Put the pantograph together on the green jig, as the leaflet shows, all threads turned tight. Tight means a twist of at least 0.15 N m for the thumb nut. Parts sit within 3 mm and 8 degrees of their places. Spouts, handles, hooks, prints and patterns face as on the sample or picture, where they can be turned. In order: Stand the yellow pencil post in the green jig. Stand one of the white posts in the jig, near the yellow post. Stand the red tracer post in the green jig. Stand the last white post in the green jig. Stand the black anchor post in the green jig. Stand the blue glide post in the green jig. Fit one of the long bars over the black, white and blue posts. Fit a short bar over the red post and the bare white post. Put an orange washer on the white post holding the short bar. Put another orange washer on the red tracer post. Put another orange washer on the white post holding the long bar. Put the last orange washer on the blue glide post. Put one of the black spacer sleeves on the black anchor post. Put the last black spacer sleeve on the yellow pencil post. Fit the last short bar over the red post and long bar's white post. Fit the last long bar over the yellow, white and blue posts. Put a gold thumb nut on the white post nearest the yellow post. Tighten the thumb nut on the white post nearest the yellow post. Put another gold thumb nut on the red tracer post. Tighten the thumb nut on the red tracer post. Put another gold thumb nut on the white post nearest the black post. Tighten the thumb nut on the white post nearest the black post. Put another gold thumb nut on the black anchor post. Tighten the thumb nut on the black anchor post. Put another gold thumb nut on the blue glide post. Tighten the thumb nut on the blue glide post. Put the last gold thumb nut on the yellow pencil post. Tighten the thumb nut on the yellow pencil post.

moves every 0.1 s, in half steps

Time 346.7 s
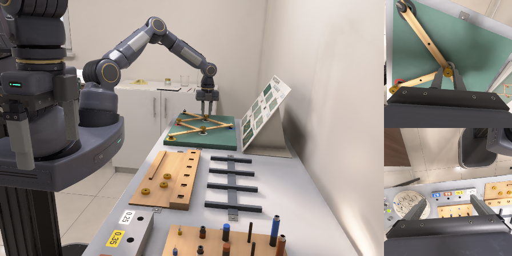C518 R446546353500600500514500599110e385457392 L523595591500600500600500501024e458495575

L498498500500604500500
L498498500500602500500
L498498500502590500500
L498498500502568500510
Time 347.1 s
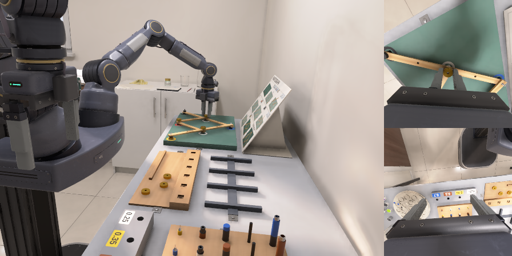C518 R446546353500600500514500599110e385457392 L523595591500600500577500437024e456498578

L498498500500538500507
hold
hold
hold
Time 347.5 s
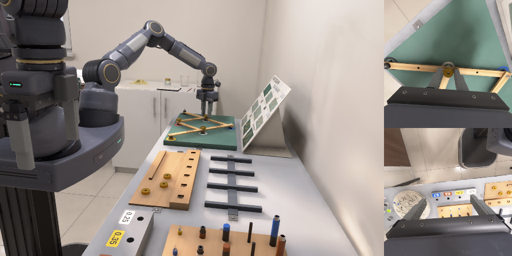C518 R446546353500600500514500599110e385457392 L523595591500600500570500429031e455498579

hold
L498498498500496500500
L498498498500474500500
L498498498500446500500
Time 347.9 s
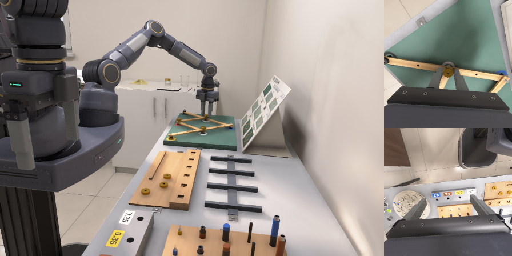C518 R446546353500600500514500599110e385457392 L522596591500600500579500439031e456498579

L498498498500422500500
L498498498500404498500
L498498500500398500500e506490488
L498498500500394500500
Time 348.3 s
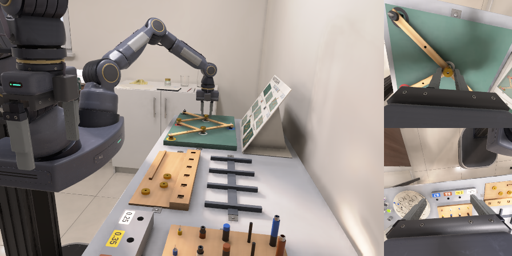C518 R446546353500600500514500599110e385457392 L523596591500600500600500506031e457496576

L498498500500394500500
L498496498500394500500
L498498500500394500500
L498498500500396500500
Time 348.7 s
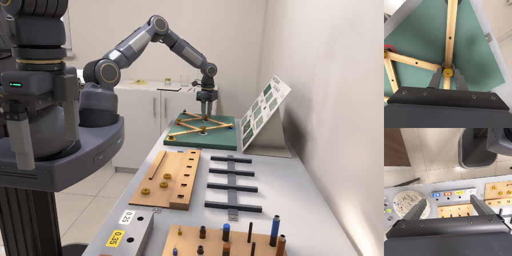C518 R446546353500600500514500599110e385457392 L523596591500600500565500576031e460493572

L498498500500394500500
L498498500500398500500
L498498500500396500500
L498496500500396500500e510492486
